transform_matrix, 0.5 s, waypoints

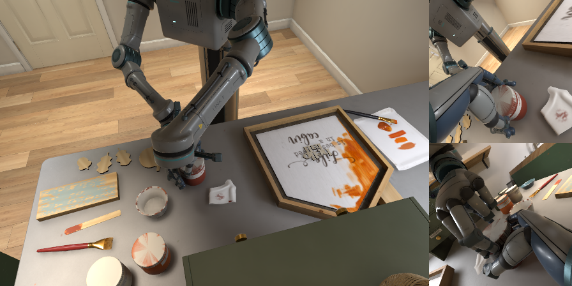R 573 286 50, 12 96 -26, 99 -12 1, 93, tips 15 -7 122, 21 103 119, 4 100 123, -13 102 119, -28 96 101. L 565 286 85, 2 -3 -100, 90 44 1, 64, tips 5 -7 122, 26 -83 123, 8 -88 123, -8 -29 64, -17 -31 56. Camera 893 563 673, -54 -34 -77, -48 88 -4
right matrix: 0.026 0.992 0.123 0.573 0.261 -0.125 0.957 0.286 0.965 0.008 -0.262 0.050; gripper: 0.093; thumb: 0.015 -0.007 0.122; index: 0.021 0.103 0.119; middle: 0.004 0.100 0.123; ring: -0.013 0.102 0.119; little: -0.028 0.096 0.101
left matrix: -0.438 0.898 0.022 0.565 0.898 0.439 -0.026 0.286 -0.034 0.008 -0.999 0.085; gripper: 0.064; thumb: 0.005 -0.007 0.122; index: 0.026 -0.083 0.123; middle: 0.008 -0.088 0.123; ring: -0.008 -0.029 0.064; little: -0.017 -0.031 0.056

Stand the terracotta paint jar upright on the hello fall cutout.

right matrix: 0.026 0.993 0.119 0.567 0.267 -0.121 0.956 0.214 0.963 0.007 -0.268 0.070; thumb: 0.015 -0.011 0.122; index: 0.021 0.104 0.119; middle: 0.004 0.105 0.123; ring: -0.013 0.106 0.119; little: -0.028 0.102 0.098
left matrix: -0.436 0.900 0.021 0.562 0.899 0.437 -0.026 0.290 -0.032 0.008 -0.999 0.115; gripper: 0.050; thumb: 0.017 -0.040 0.116; index: 0.023 -0.065 0.122; middle: 0.007 -0.065 0.118; ring: -0.008 -0.029 0.063; little: -0.017 -0.031 0.057
